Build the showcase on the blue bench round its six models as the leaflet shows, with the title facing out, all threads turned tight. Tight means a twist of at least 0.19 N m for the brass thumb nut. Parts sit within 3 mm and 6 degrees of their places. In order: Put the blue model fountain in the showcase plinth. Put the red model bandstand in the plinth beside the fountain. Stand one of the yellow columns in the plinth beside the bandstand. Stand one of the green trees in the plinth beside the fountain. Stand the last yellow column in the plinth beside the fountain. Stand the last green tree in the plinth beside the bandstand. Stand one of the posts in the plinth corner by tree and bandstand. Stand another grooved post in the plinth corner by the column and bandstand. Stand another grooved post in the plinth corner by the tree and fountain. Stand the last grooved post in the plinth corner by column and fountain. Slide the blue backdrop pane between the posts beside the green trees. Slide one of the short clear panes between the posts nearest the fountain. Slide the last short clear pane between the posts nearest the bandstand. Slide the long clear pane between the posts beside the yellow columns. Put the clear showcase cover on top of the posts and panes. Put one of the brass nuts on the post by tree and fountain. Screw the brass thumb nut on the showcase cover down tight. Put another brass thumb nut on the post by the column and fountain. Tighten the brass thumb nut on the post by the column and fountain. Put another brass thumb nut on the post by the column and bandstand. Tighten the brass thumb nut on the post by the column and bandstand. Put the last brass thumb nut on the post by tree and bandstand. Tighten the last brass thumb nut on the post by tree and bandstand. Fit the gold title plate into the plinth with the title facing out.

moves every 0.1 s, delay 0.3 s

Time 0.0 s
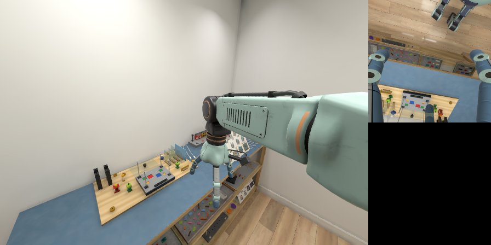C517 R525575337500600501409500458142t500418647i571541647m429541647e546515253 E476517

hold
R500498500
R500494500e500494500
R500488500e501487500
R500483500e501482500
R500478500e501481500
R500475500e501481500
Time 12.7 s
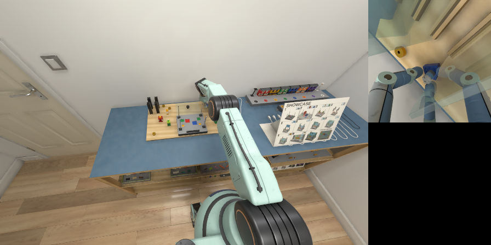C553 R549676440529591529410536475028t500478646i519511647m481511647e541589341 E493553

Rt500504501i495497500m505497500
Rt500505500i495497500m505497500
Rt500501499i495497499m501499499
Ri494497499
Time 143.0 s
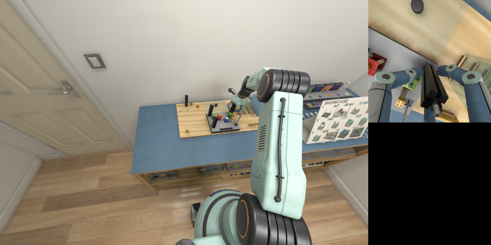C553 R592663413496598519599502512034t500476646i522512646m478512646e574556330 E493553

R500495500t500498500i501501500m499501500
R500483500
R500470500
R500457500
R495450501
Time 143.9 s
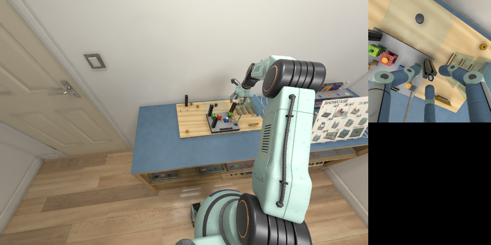C553 R589639414496598520599502512038t500473647i523513647m477513647e571544325 E493553

R443495518503500501500
R440498518503499501500
R442501517503499501500
R441501517503500501500
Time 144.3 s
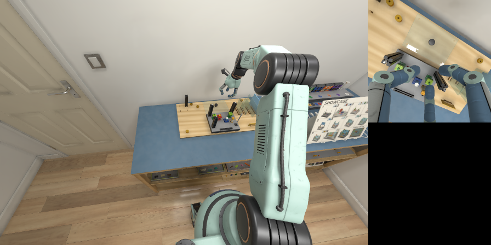C553 R566631421495597524599502512038t500473647i523513647m477513647e560542325 E493553

R441500518503500502500
R442500518503500502500
R442501517504500501500
R444501516504500501500
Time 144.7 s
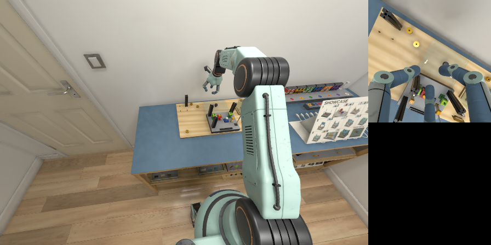C553 R541631429494596527599503513038t500473647i523513647m477513647e548547328 E493553

R448500515
R458500513502500501500
R469501510502500501500
R481500506502500501500
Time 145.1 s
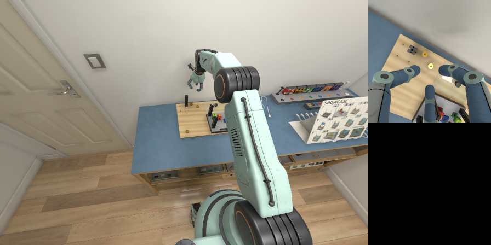C553 R516631436492595531599504513038t500473647i523513647m477513647e537557332 E493553

R491500503
hold
hold
hold
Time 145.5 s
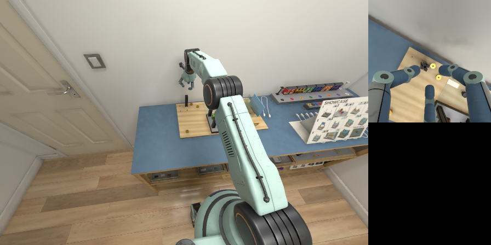C553 R506631439492594533599504513038t500473647i523513647m477513647e532564334 E493553

hold
R500509500
R500518500
R500527500
R500531501
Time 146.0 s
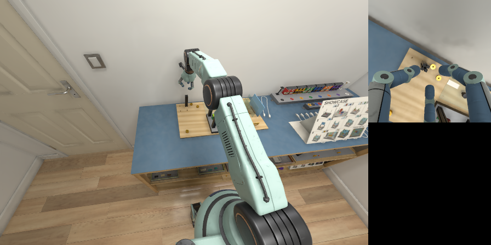C553 R506632439491594534599504513038t500473647i523513647m477513647e532564334 E493553

R501534500
R501536500
R500535500
R500534499
